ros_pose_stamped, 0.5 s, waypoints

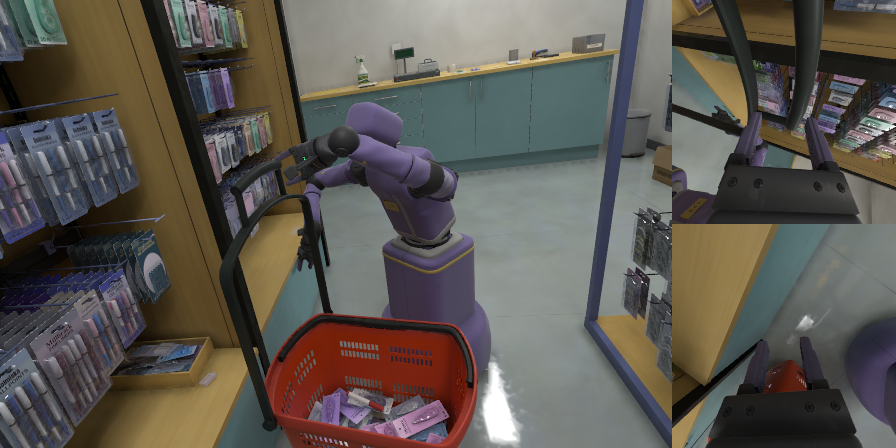R 354 -310 461, 19 -32 -93, -97 8 -22, 36. L 542 68 953, 36 -87 -34, 8 -34 94, 50. Camera 943 846 1169, -51 -77 -39, -79 60 -15
right_pose: {position: {x: 0.3537, y: -0.3098, z: 0.4608}, orientation: {x: 0.653, y: -0.733, z: 0.186, w: 0.039}}
right_gripper: {position: 0.0355}
left_pose: {position: {x: 0.5418, y: 0.0683, z: 0.9531}, orientation: {x: 0.808, y: 0.139, z: 0.126, w: 0.559}}
left_gripper: {position: 0.0500}

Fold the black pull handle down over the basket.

right_pose: {position: {x: 0.3538, y: -0.3101, z: 0.4606}, orientation: {x: 0.653, y: -0.733, z: 0.186, w: 0.039}}
left_pose: {position: {x: 0.5551, y: 0.0574, z: 0.9692}, orientation: {x: 0.784, y: 0.170, z: 0.135, w: 0.582}}
